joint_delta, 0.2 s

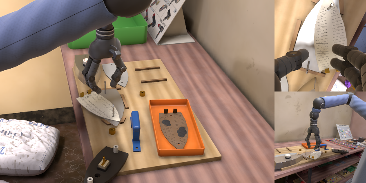R joints 124 28 -111 125 -72 23 -5, 591 -76 99, -3 -3 -100, -99 -15 3, 43, tips 0 -34 177, 15 31 178, -15 32 178. Torso joints 548. Base. Camera 221 -1218 830, 33 78 -53, 93 -38 3

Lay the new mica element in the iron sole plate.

R511484494499503512415491t500505500i500495500m500495500 B500500500
